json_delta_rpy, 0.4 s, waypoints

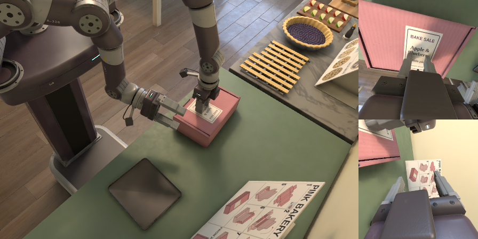R 458 124 161, 94 29 -19, 18 6 98, 80. L 454 277 84, 0 0 -100, 9 -100 0, 34. Base. Camera 757 -303 876, -33 48 -81, 76 64 7

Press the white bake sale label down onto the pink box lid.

{"right": {"position": {"x": 1.3, "y": 0.3, "z": -1.3}, "rotation": {"roll": 0.0, "pitch": 0.1, "yaw": 0.0}}, "left": {"position": {"x": -18.3, "y": -0.8, "z": 8.7}, "rotation": {"roll": -0.1, "pitch": 0.3, "yaw": 0.0}}, "base": {"forward": 0.0, "left": 0.2, "turn_left": 0.0}}
